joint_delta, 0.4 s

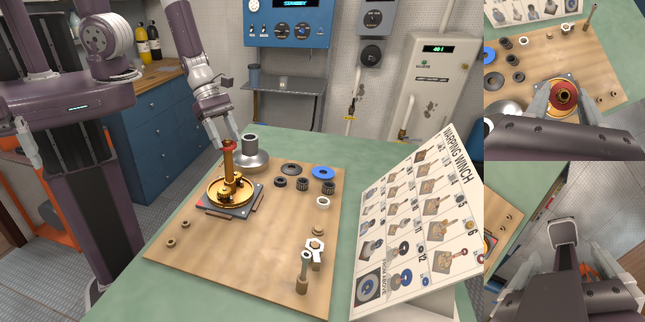R joints -23 12 19 120 0 29 23, 343 -68 292, 0 0 -100, 0 -100 0, 94. L joints 52 -7 74 102 122 28 17, 326 390 208, 57 9 -82, 16 -99 0, 49. Torso joints 918. Base. Camera 910 112 548, -74 41 -53, 50 87 -3

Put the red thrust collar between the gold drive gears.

L501571602373567527422490 B500500500
